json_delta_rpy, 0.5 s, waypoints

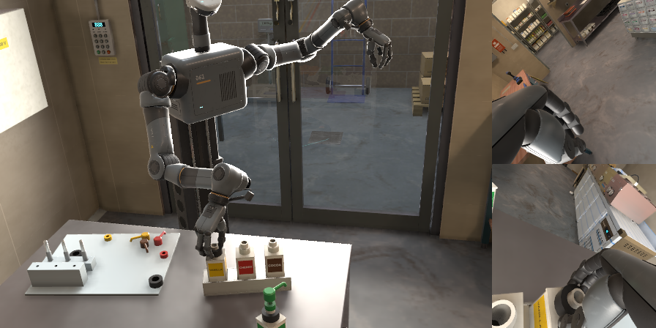R 584 -331 1023, 1 1 -100, 29 -96 -1, 36, tips 16 20 123, 26 73 125, 6 72 124, -13 42 57. L 426 539 1379, 0 0 -100, -90 -44 0, 5, tips 17 -36 124, 24 -57 125, 6 -57 125, -13 -40 67. Base. Camera 1709 -929 1906, -75 49 -43, 57 82 -7

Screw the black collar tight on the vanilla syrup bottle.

{"right": {"position": {"x": -0.6, "y": 0.9, "z": -0.1}, "rotation": {"roll": -0.5, "pitch": 0.3, "yaw": -17.4}, "grip": 0.22, "thumb": {"thumb_x": 3.0, "thumb_y": 19.5, "thumb_z": -4.0}, "index": {"index_x": -1.0, "index_y": -11.0, "index_z": -2.0}, "middle": {"middle_x": 0.0, "middle_y": -8.5, "middle_z": -2.0}, "ring": {"ring_x": 0.0, "ring_y": 1.0, "ring_z": -1.0}}, "left": {"position": {"x": 0.3, "y": -0.5, "z": 0.0}, "rotation": {"roll": 0.1, "pitch": 0.1, "yaw": 0.0}, "thumb": {"thumb_x": 0.1, "thumb_y": 0.0, "thumb_z": 0.0}, "index": {"index_x": -0.1, "index_y": 0.5, "index_z": -0.1}, "middle": {"middle_x": 0.0, "middle_y": -0.4, "middle_z": 0.2}, "ring": {"ring_x": 0.0, "ring_y": -0.3, "ring_z": 0.3}}}
